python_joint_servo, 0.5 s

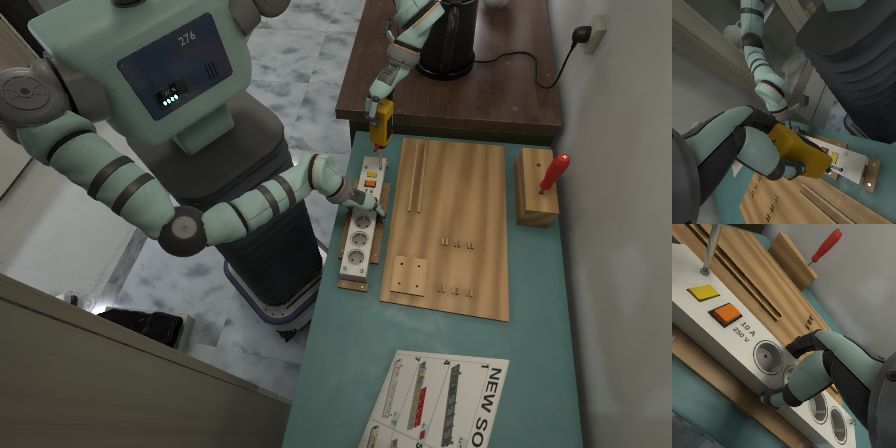R joints 60 3 -83 79 44 -72 85, 379 162 37, -1 -1 -100, 81 58 -1, 54, tips 13 7 105, 18 74 105, 4 74 105. L joints 9 84 -9 124 135 -79 -29, 310 291 239, 0 0 -100, -10 99 0, 37, tips 13 -14 105, 18 -64 105, 4 -62 105. Torso joints 370. Base. Camera 731 -160 819, -42 28 -86, 68 73 -9
right.servo_j([1.042, 0.058, -1.446, 1.377, 0.767, -1.251, 1.480])
right.gripper.move(0.054)
right.move_thumb(0.013, 0.007, 0.105)
right.move_index(0.018, 0.074, 0.105)
right.move_middle(0.004, 0.074, 0.105)
left.servo_j([0.161, 1.469, -0.158, 2.167, 2.355, -1.385, -0.514])
left.gripper.move(0.037)
left.move_thumb(0.013, -0.014, 0.105)
left.move_index(0.018, -0.064, 0.105)
left.move_middle(0.004, -0.062, 0.105)
torso.move(0.370)
base.move(0.000, 0.000, 0.000)

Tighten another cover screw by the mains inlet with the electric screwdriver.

right.servo_j([1.043, 0.056, -1.445, 1.375, 0.770, -1.251, 1.478])
right.gripper.move(0.040)
right.move_thumb(0.015, 0.033, 0.101)
right.move_index(0.017, 0.057, 0.104)
right.move_middle(0.004, 0.065, 0.104)
left.servo_j([0.158, 1.465, -0.163, 2.165, 2.350, -1.386, -0.517])
left.gripper.move(0.022)
left.move_thumb(0.016, -0.038, 0.099)
left.move_index(0.018, -0.047, 0.101)
left.move_middle(0.004, -0.057, 0.104)
